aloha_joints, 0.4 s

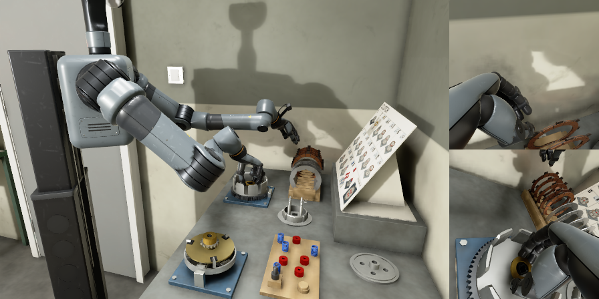R joints 43 29 -73 101 13 -69 73, 526 48 60, 0 1 -100, 97 24 0, 34, tips 17 22 123, 26 73 125, 6 73 124, -13 42 57. L joints 44 21 -33 65 -1 -65 110, 790 200 167, 49 -28 -82, -51 -86 -1, 12, tips 16 -33 123, 25 -61 124, 6 -61 125, -13 -40 67. Torso joints 715. Base. Camera 194 -963 524, 22 93 -30, 97 -23 -1
[0.767, 0.375, -0.577, 1.128, -0.015, -1.128, 1.917, 0.12, 0.016, -0.033, 0.123, 0.025, -0.061, 0.124, 0.006, -0.061, 0.125, -0.013, -0.040, 0.067, 0.743, 0.506, -1.282, 1.761, 0.229, -1.208, 1.268, 0.35, 0.017, 0.022, 0.123, 0.026, 0.073, 0.125, 0.006, 0.073, 0.124, -0.013, 0.042, 0.057, 0.715, 0.000, 0.000, 0.000]

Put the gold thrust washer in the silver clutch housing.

[0.767, 0.375, -0.577, 1.127, -0.015, -1.128, 1.917, 0.13, 0.016, -0.032, 0.123, 0.025, -0.061, 0.124, 0.006, -0.061, 0.124, -0.013, -0.040, 0.067, 0.735, 0.501, -1.287, 1.745, 0.217, -1.192, 1.272, 0.39, 0.017, 0.021, 0.123, 0.026, 0.074, 0.125, 0.006, 0.074, 0.124, -0.014, 0.041, 0.057, 0.715, 0.000, 0.000, 0.000]
